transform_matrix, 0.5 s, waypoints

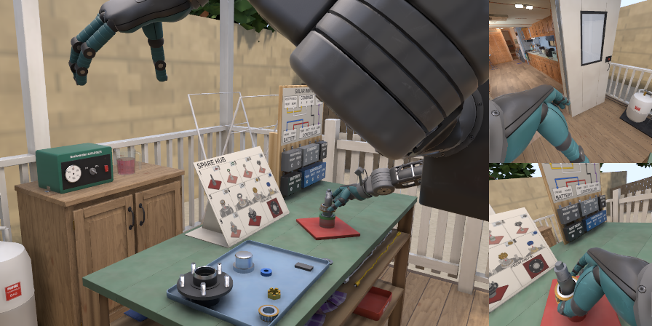R 625 -395 958, 48 55 -68, 75 -67 -1, 33, tips 16 13 124, 15 77 125, 6 45 63, -10 43 56. L 336 520 1424, 48 -5 -88, -18 -98 -5, 96, tips 15 12 123, 21 -106 124, 4 -106 125, -13 -107 122. Base. Camera -222 785 1421, 73 -65 -21, -67 -75 2
right matrix: 0.457 0.746 0.485 0.625 0.504 -0.666 0.550 -0.395 0.733 -0.007 -0.680 0.958; gripper: 0.033; thumb: 0.016 0.013 0.124; index: 0.015 0.077 0.125; middle: 0.006 0.045 0.063; ring: -0.010 0.043 0.056
left matrix: 0.860 -0.178 0.479 0.336 -0.178 -0.983 -0.045 0.520 0.479 -0.046 -0.877 1.424; gripper: 0.096; thumb: 0.015 0.012 0.123; index: 0.021 -0.106 0.124; middle: 0.004 -0.106 0.125; ring: -0.013 -0.107 0.122
base: 0.000 0.000 0.000

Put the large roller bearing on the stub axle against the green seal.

right matrix: 0.458 0.745 0.485 0.625 0.504 -0.667 0.548 -0.395 0.732 -0.007 -0.681 0.938; gripper: 0.018; thumb: 0.017 0.031 0.122; index: 0.016 0.059 0.122
